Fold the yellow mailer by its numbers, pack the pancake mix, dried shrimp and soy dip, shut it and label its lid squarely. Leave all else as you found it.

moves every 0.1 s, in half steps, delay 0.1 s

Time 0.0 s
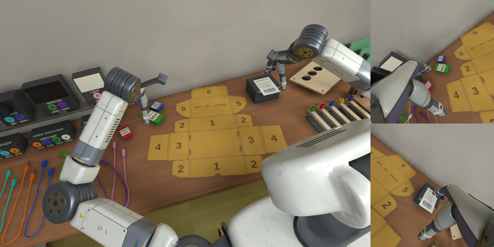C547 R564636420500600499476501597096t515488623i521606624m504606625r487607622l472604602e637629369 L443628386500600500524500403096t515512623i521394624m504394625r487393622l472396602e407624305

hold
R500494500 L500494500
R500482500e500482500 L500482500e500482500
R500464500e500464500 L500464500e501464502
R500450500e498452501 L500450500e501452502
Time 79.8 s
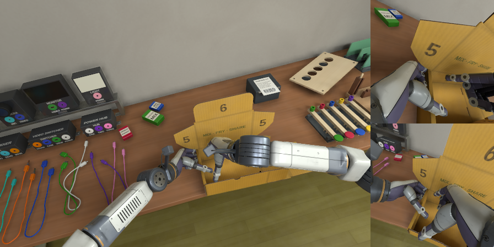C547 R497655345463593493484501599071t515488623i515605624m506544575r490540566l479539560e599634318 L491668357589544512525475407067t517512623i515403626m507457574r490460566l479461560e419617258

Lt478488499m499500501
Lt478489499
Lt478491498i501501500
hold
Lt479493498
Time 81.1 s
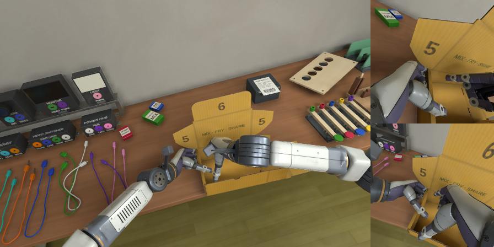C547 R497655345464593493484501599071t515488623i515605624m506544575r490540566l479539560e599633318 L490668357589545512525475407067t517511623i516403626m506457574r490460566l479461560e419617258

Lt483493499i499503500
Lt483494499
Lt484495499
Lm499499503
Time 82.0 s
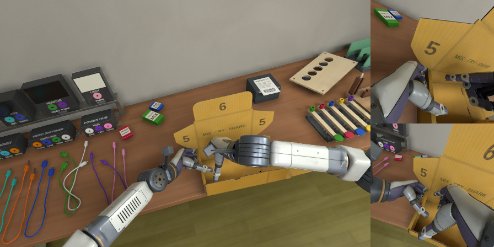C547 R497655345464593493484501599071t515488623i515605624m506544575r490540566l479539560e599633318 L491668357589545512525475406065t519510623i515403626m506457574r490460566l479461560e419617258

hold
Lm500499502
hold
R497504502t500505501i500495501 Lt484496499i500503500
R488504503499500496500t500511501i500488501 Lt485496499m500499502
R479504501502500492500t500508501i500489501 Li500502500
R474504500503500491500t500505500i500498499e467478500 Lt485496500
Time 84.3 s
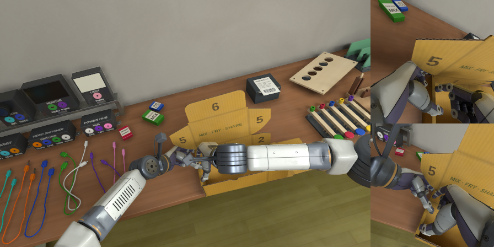C547 R489663345474596495485501599057t517498624i516596625m506544574r490540566l478539560e589622318 L482666357587549500523460411063t510507623i514401626m506456576r490460566l479461560e419614258

Rt499503500i500497501 L463476429516522525500t504503500
Rt501506500 L482484447512514518500t505505500
Ri501497500 L495494477505506508500t505505500
Ri500498500 L500502500i500498499
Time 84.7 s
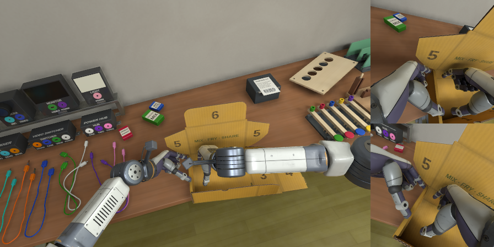C547 R489665345474597495485501599055t514499624i515594625m506544574r490540566l478539560e589623318 L475663346579561495517470406069t512510623i516396624m506456575r490460566l479461560e416613248

hold
hold
hold
hold
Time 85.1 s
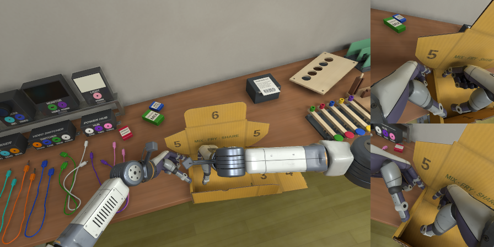C547 R489665345475597495485501599052t515501624i515592625m506544574r490540566l478539560e589622318 L475663346579561494516471406071t515512623i516398625m506456575r490460566l479461560e416613248

L501498497
hold
hold
hold
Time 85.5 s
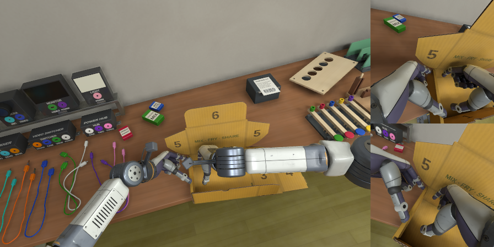C547 R489665345475597495485501599052t515501624i515592625m506544574r490540566l478539560e589622318 L475662346579561494516470406070t515512623i515398625m506456575r490460566l479461560e415613247

hold
R500488500
R500472500
R500462500e502464503
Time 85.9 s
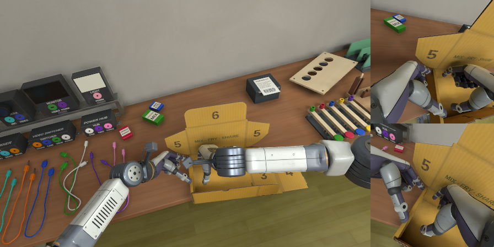C547 R489663345475597495485501599052t515501624i515592625m506544574r490540566l478539560e589622318 L475662346579561494516470406070t515512623i515398625m506456575r490460566l479461560e415613247

R495464496e492450503
R463476476500510500500e457462490 Le499496503
R433492456500518500500e419480474
R440500460500514500500e431496476 Li500495498
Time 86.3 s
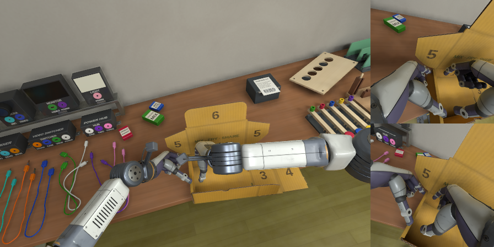C547 R484657342474596496489501599052t515501624i515592625m506544574r490540566l478539560e586615318 L475662346579561494516470406070t515512623i515398625m506456575r490460566l479461560e415613247

Li500496499
hold
R504502502
hold
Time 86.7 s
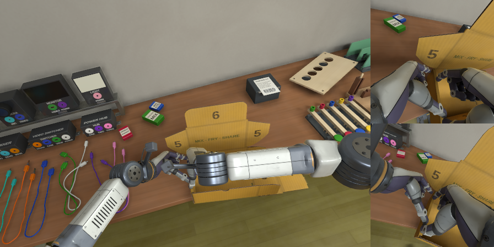C547 R479658339474597498494501600052t515501624i515592625m506544574r490540566l478539560e577614314 L475662346579561494516470406072t515512623i515395624m506456575r490460566l479461560e415612248

hold
hold
R499500498
hold
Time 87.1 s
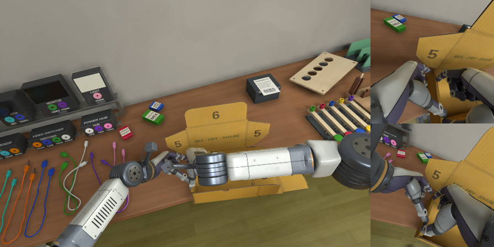C547 R479658339474597497493501600052t515501624i515592625m506544574r490540566l478539560e577614314 L475662346579561494516470406072t515512623i515395624m506456575r490460566l479461560e415612248

R497500499
hold
hold
hold
R504502499
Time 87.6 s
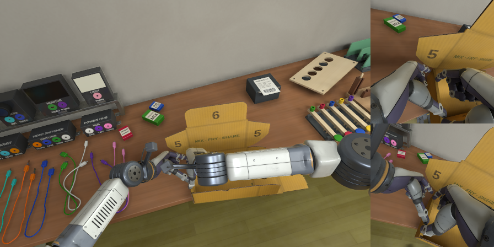C547 R479658339474597497493501600052t515501624i515592625m506544574r490540566l478539560e577614314 L475662346579561494516470406072t515512623i515395624m506456575r490460566l479461560e415612248

R509506499500502500500
R507514500
R503520501
R500522500
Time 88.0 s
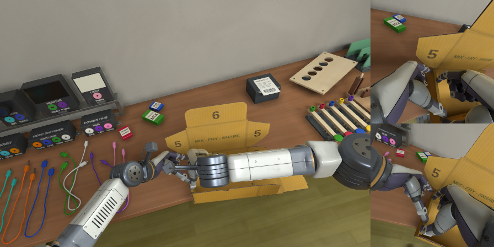C547 R480659339474597498494501600052t515501624i515592625m506544574r490540566l478539560e578615315 L475662346579561494516470406072t515512623i515395624m506456575r490460566l479461560e415612248

R500520500
R500528500i500501500
R498536501
R498536501t499501501
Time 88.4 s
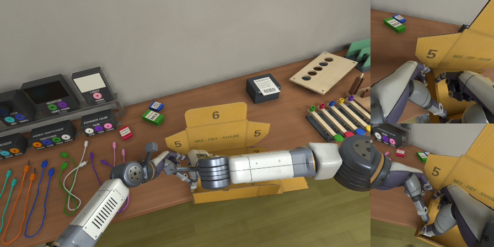C547 R480660339473596498494500600052t516501624i515592625m506544574r490540566l478539560e578616315 L475662345579561495516471406072t515512623i515395624m506456575r490460566l479461560e415612248

R498536501499500496500
Rt498501501
hold
Rt497501500
Rt496497500i499504500 L492498498503504505500t500488501i500511501
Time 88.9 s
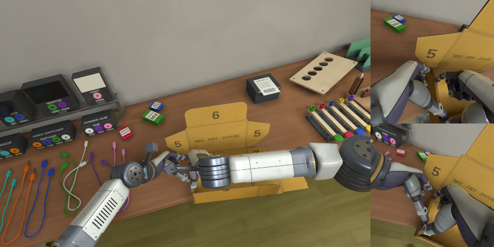C547 R480660339473596497493501600051t517501625i516592625m506544574r490540566l478539560e578617315 L475662345579562495516471406072t515512623i515395624m506456575r490460566l479461560e415612248

Ri499505500 L482486490508510516500
R497522499 L476478482512516526500t500486501i500515501
R497496499t496496500i499506500 L478476481514516529500t499487500i499514500
R513486508500500507500t495495499i499506499e524488511 L491480482512516530500t500487500i500512500
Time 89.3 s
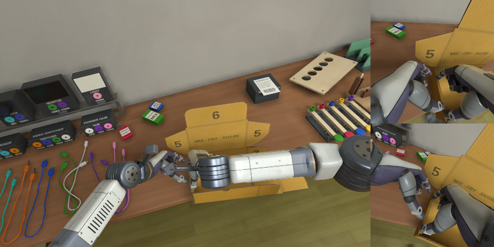C547 R480660338475597497494501600055t514500625i515595626m506544574r490540566l478539560e578616315 L472659342568573493512480403046t515495625i515413625m506456575r490460566l479461560e414611243

R542488520501500523500t499498499 L513480487514514532500t500495500i500504500m500500499
R576506525501498535500t501500500i500499500 L544484495513510535500t501486499i501513499m500500497r500500498l500500498e503478512
R596528519499498539500t502501500i500497500 L575494506514508536500t500498500i500504500m500500499r499500500l501500500
R601542513498498537500t502501500 L591512515510504534500t501489499i501511499m500501498r500500498l500500499
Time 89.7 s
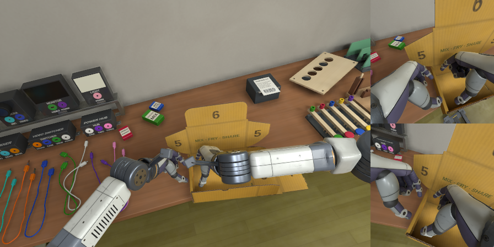C547 R489660342459591498493500600058t514498624i515597625m506544574r490540566l478539560e591618319 L476656340552585495508490401028t516483624i516425625m506456573r490460565l479461559e415609243

R602546510496500534500 L594532520507502529500t499504500i499494500m500500501r500500501l500500501
R606540509497500528500e643556481 L590548520505502526500
R611530509498500523500e639536471 L583556517503502522500m500500502
R614524507498500518500e633524463 L565570515502500518500
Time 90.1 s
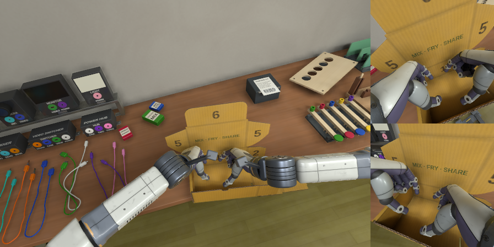C547 R512668344439579496493500600056t515499624i515595625m506544574r490540566l478539560e627633317 L495665344532595499507496400033t515486624i515420625m506456574r490460566l479461559e422605263

R613520508498500516500e625520454 L539582513504500509500t500501500
R613520508498500516500e624514445 L518574505
R614516509500498514500e617506438 L506542501
R591512505499498510500e590496448
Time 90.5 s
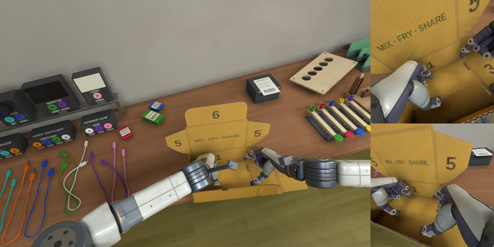C547 R532671345431572495493500600056t515499624i515595625m506544574r490540566l478539560e646636309 L501678346528596500507498400034t515487624i515420625m506456575r490460566l479461559e426609271

R550504503499500506500
hold
R497502502
R498502501
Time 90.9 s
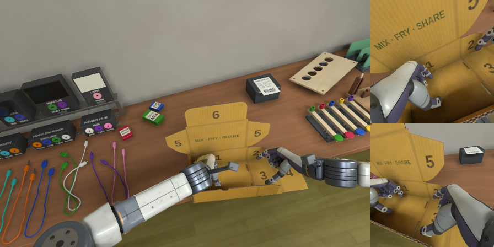C547 R541672346428570495493500600056t515499624i515595625m506544574r490540566l478539560e658636302 L501678346528596500507498400034t515487624i515420625m506456575r490460566l479461559e426610271

hold
hold
R501500502
R503500501
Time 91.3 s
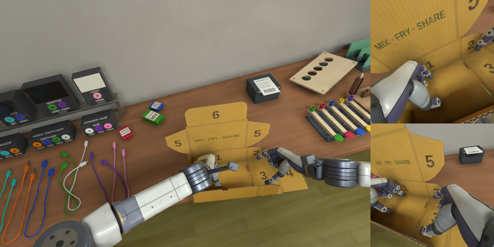C547 R541672346428570495493500600056t515499624i515595625m506544574r490540566l478539560e658636303 L501678346528596500507498400034t515487624i515420625m506456575r490460566l479461559e426609271

hold
hold
hold
hold
R538502499500510500500t500497500i500503500 L498512501
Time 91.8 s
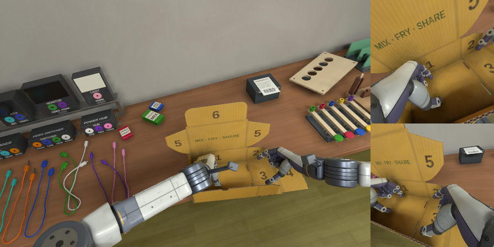C547 R541672346429570495493500600056t515499624i515595625m506544574r490540566l478539560e658635302 L501678346528596500507498400034t515487624i515420625m506456575r490460566l479461559e426609271

R574504492501520502500 L498522501
R580504465501524502500 L499528503
R552502440500526500500e536520457 L501526502
R500500450500528500500e488530496 L500526500i501499501
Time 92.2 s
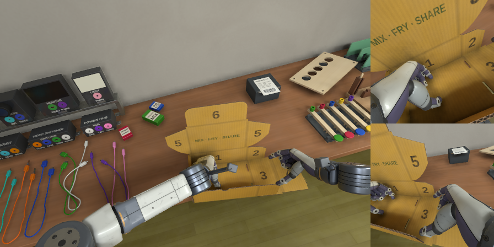C547 R553672342428569504506500600060t515496624i514598625m506544574r490540566l478539560e668638293 L501680347528596501507499400034t515487624i514421625m506456575r490460566l479461559e426611271

R457502482500530500500e443542533
R454502521498530501500e432538542
R474500544498528501500e444524534 L499526498
R486500552500528500500e452516529 Li500497501
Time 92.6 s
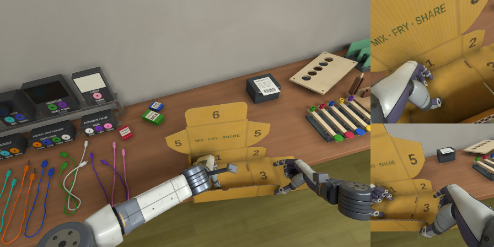C547 R548672340430569519526500597060t515495624i514598625m506544574r490540566l478539560e657645299 L500680347528596502507500400034t516488624i515422625m506456575r490460566l479461559e426611272

R481500548500528500500e445516529 Lt499497501i500496501
R471500543500530500500e434518531
R468502535500526500500t502503501
R488504522500504500500 Li500496500
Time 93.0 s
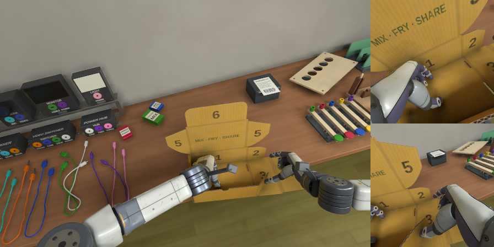C547 R546672348434569530542500591063t513493624i514598625m506544574r490540566l478539560e649647303 L500680347528596502507500400033t515487625i515421626m506456575r490460566l479461559e426611271

R514504510499478498500
R531504504499464498500t503502500 Li500495500
R531504504500462500500t502502500
R525504510500460500500 Lt499498500
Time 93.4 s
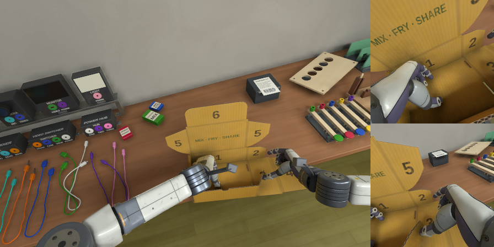C547 R546672350433570525534500594060t515496624i514598625m506544574r490540566l478539560e652645302 L500680347528596501507499400033t515487625i515421625m506456575r490460566l479461559e426611271

R520504520499460498500t500499500e551454483 Li500495501
R518504527499460498500t499499500e538448492
R514504529497460499500t499499500e525450498
R514504532498460501500e515446505 Lt498498499i500494500
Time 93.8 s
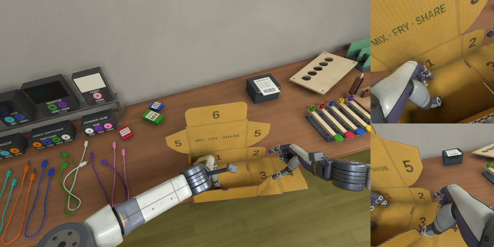C547 R551672351429570506507499600059t516496624i514598625m506544574r490540566l478539560e662637298 L500680347528596501507499400033t515487625i515421626m506456575r490460566l479461559e426611271

R508502531498462501500e503438515
R485502522500460500500e482432531
R458502506500462500500e461438542 Li500494500
R459502477500468500500
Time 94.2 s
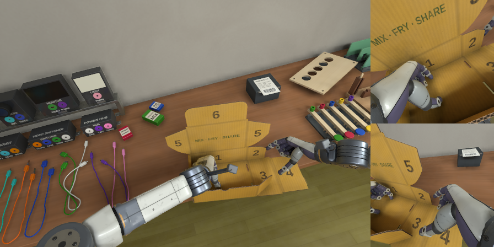C547 R552672355429569486480500598060t515496624i514598625m506544574r490540566l478539560e663625301 L500680347528596502507500400033t515487624i515421625m506456575r490460566l479461559e426611271

R472502454500478500500
R467504450500488500500 Li500493501
R448504465500494500500 Lt498498501
R433504482i502498501 Lt498498501
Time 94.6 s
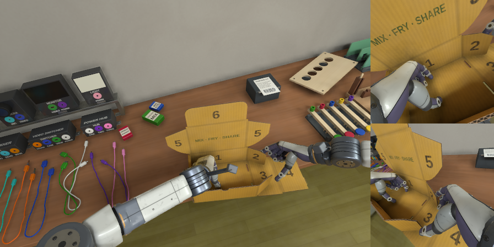C547 R545672348433570475464499593060t515496624i514599625m506544574r490540566l478539560e660621304 L500680347528596502507500400034t515487624i515420625m506456575r490460566l479461559e426611271

R429502494
R433504503497502499500e447522528
R434504509498508501500e449526524
R434504512498522501500i502501500
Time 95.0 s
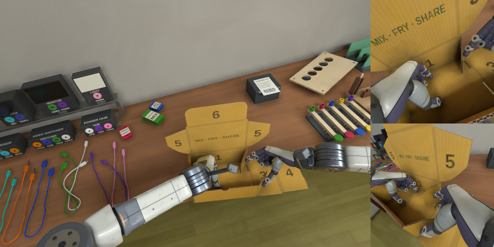C547 R531672345433570475464500593060t513495624i515596626m506544574r490540566l478539560e649627310 L500680347528596502507500400034t515486625i515420626m506456575r490460566l479461559e426611271

R434504509500532500500
R451502498500534500500t505503501
R473500489500528500500 Li500494500
R489502483498524501500t504500500i500502499
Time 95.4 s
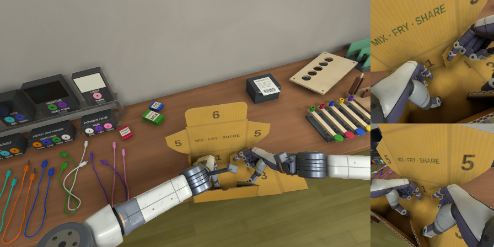C547 R521672346430570487482500598058t514497625i516596626m506544574r490540566l478539560e641639311 L500680347528596501507500400034t515487625i515420626m506456575r490460566l479461559e426611271

R499502484499522503500i499502499
R538502499t502498500e531510482
R579502515500506500500t501497500i499502500e571484473
R610502521t500496500i499502500e596470461 Li500494499
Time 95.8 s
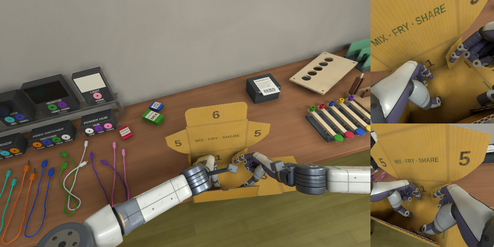C547 R522672343428569495493500600057t517499625i516597625m506544574r490540566l478539560e641642309 L500680347528596501507499400034t515486625i515420626m506456575r490460566l479461559e426611271

R606504516t499497499e592472454 Lt498499499
R569504510t498499499i500499500
R526504507t498501500 Lt499498500i500499501
Ri500499500 Lt500494500i500506501m500500498r500500499l500500499
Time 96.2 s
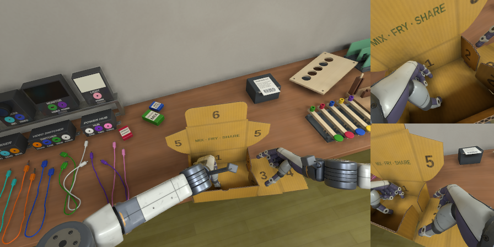C547 R542672346428569496494499600061t516495624i515599625m506544574r490540566l478539560e658637301 L501680347528596501507499400035t515487624i515417624m506456575r490460566l479461559e426611272

Lt500492500i500508500m500500497r500500497l501500497
Lt500492500i500508500m500500497
Lt500490500i500509500m500500497r500500497l501499497
Lm500500497r500500497
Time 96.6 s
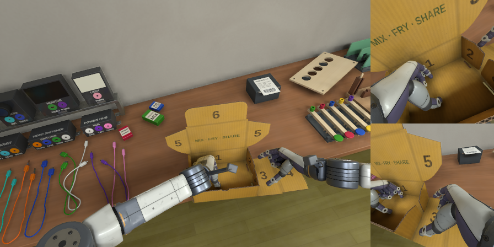C547 R542672346428569496494500600060t515496625i515598625m506544574r490540566l478539560e659637301 L500680347528596501507499400035t515488624i515418625m506456572r490460563l479461557e426611272

R497504507 Li500508500m500500497r500500497l500500498
Lt500491499m500500497r500500497l500500498
R497504507
Li500507499m500500497r500499498l500499498
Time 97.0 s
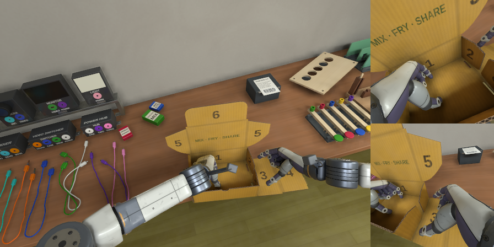C547 R542672346428569496494500600060t515496625i515598625m506544574r490540566l478539560e658637301 L500680347528596501506499400035t515487624i515418625m506456568r490460560l479460554e426611272

Lt500495500m500499498
Lt500497500i501505500m500499500r499498500l500499500
R510502501 Lt499500500i500503500m500500502r500499502l500500502
R548504493 Li500502500m500501503r500500503l500501503
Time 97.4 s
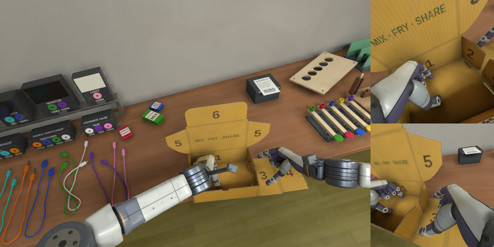C547 R542672347428569496494500600060t515496625i515598625m506544574r490540566l478539560e658637301 L500680347528596501507500400031t516484624i515420625m506456565r490459558l478459553e426611272

R587506484500498500500 Lt499501500m500501503r500501503
R608510475500496500500e589466428 L499526496497500502500m500500503r500501503l501501502
R608514468498492501500e586460420 Lt499501501i500501501m500500503l501500502
R602518462498490501500e577458416 Lr500500502
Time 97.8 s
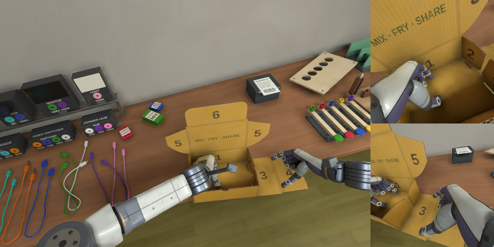C547 R556673343428569495493499600060t515496625i515598625m506544574r490540566l478539560e670634292 L500681347528596502507500400031t516484624i515420625m506457569r490459562l478460556e426611272

R601524460498488501500e568454415 L499526496m500500502l500500502
R600528456498486501500e561448415 Lt499502500r500500501
R591534460498486501500e544454428 Lr500500501
R550556474e517486467 Lm500500501
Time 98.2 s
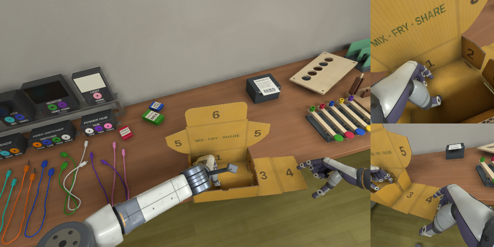C547 R577677334428569489485500599060t515496625i515598625m506544574r490540566l478539560e685625275 L500680347527596502507500400030t516484624i516420626m506456572r490459564l479460558e426611272

R507572493498496501500e497526499
R476560499e487544516
R466532503
R461514502
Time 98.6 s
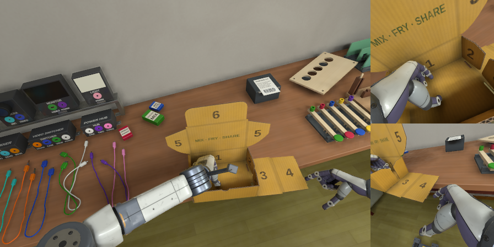C547 R582688330428568486481500598060t515496625i515598625m506544574r490540566l478539560e686627272 L500680347527596502507500400031t516484624i516421625m506456573r490459565l479460558e426611272

R462504501
R477480501
R491454504
R490434507500496500500
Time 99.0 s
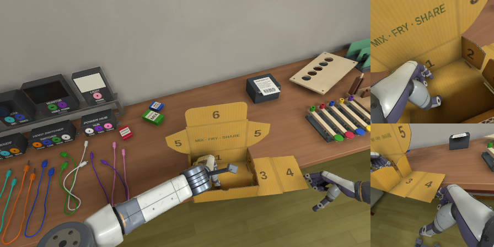C547 R576687330428568486481500598060t515496625i514598625m506544574r490540566l478539560e684630274 L500680347527596502507500400031t516484624i515421625m506456573r490459565l479460558e426611272

R482426512500492500500
R470418524499490506500
R458416535498490508500e481458544
R445424551498494511500i501500500e470470556
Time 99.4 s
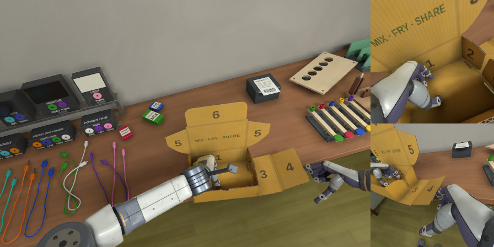C547 R572674332428567483478500597060t515496625i514597625m506544574r490540566l478539560e683624277 L500680347527596502507501400031t516484624i515420626m506456573r490459565l479460558e426611272

R436436563499498510500e457480566
R426454570505502508500
R423472562508508505500
R426482537502518499500i501502500
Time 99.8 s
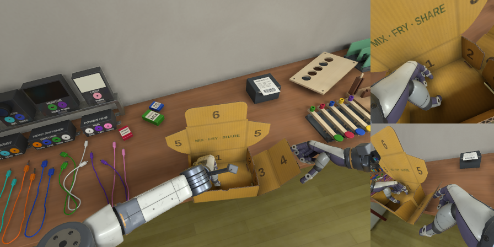C547 R558659344423562483476497597059t515496625i515596625m506544574r490540566l478539560e673621293 L500680347527596502507501400031t516484624i516420626m506456573r490459565l479460558e426611272

R429484513497526495500
R431482497496526491500i501502500
R429484494498518489500
R430490495497510488500
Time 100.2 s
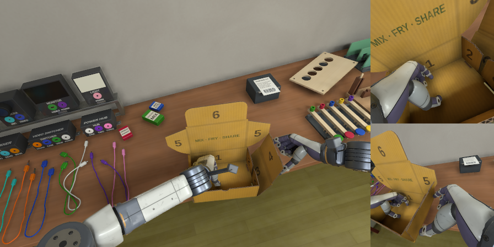C547 R544655347425565494491499600060t515496625i515598625m506544574r490540566l478539560e661628302 L500680347527596502507501400031t516484624i515420626m506456573r490459565l479460558e426611272

R433496496498504487500e431490548
R442500499500502488500e440486539
R452506500501500490500i500499500
R460514500501500490500
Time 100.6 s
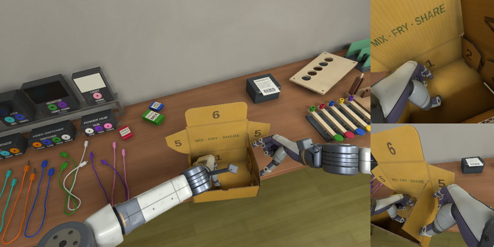C547 R533654346429571496494500600061t515496625i515599625m506544574r490540566l478539560e651627309 L500680347527596502507501400031t516484624i515421626m506456573r490459565l479460558e426611272

R464522500501498490500i500499500
R469530501501498490500
R477534501501500490500t502500500i500499500
R482540502501502490500t503501500
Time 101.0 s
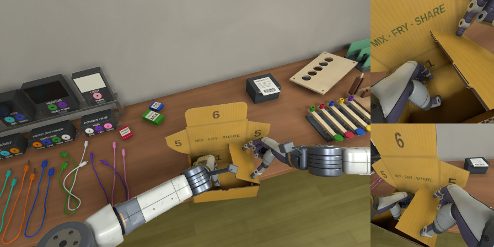C547 R527657345434575496493500600061t513495624i515598625m506544574r490540566l478539560e643627313 L500680347527596502507501400031t516484624i515420625m506456573r490459565l479460558e426611272

R487538502499500491500 L499518496496500498500
R493528504 L500488493495500489500
L501456490497500481500
L503432491501500473500t499502501i499500500m500500501r500500501l500500501
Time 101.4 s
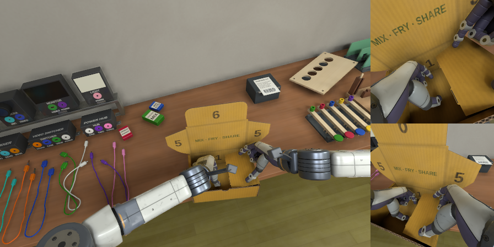C547 R524663346438579495493501600060t517495624i516598625m506544574r490540566l478539560e639629314 L501679346532595501507499400032t516485624i515421626m506456573r490459565l479460558e424611269

L507428488501500468500
Rt498501500i499500500 L510438489501500468500m500500501
L517446493501500468500e486492471
Rt497500500 L544468498502500470500e500496500
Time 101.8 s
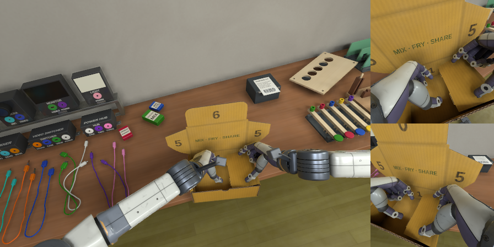C547 R524663345438579495493500600060t517496624i516598625m506544574r490540566l478539560e639629314 L502666344548588502507499400034t515487625i515420626m506457574r490459566l478461559e421609263

R502504499 L563488502502500477500e512506526
Rt497500500 L550500503501500487500
Rt496500500
hold
